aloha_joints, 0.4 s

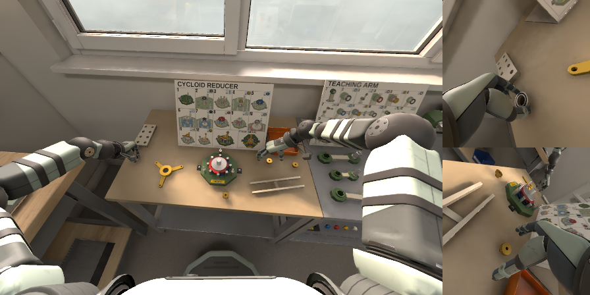R joints 109 25 10 72 -26 -43 -88, 546 -220 36, 0 0 -100, 8 100 0, 81, tips 13 -10 103, 20 89 104, 5 90 105, -8 33 55. L joints 92 62 64 84 31 10 -71, 573 390 17, 0 0 -100, -100 2 0, 18, tips 13 -18 104, 13 -60 106, 6 -37 58, -8 -34 52. Torso joints 648. Base. Head 0 52. Camera 131 1 644, 62 0 -79, -1 -100 0
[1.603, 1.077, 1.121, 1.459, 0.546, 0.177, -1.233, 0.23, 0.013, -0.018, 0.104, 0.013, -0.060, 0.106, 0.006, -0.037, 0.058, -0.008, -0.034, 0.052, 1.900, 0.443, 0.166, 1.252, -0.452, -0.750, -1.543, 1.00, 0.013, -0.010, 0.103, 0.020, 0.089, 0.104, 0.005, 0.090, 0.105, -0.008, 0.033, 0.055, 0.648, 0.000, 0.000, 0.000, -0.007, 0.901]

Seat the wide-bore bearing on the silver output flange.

[1.702, 1.055, 1.112, 1.638, 0.604, 0.160, -1.290, 0.04, 0.014, -0.029, 0.102, 0.014, -0.049, 0.103, 0.006, -0.037, 0.055, -0.008, -0.034, 0.049, 1.900, 0.443, 0.166, 1.252, -0.452, -0.750, -1.543, 1.00, 0.013, -0.011, 0.103, 0.019, 0.089, 0.104, 0.005, 0.090, 0.105, -0.008, 0.033, 0.055, 0.648, 0.000, 0.000, 0.000, -0.007, 0.901]
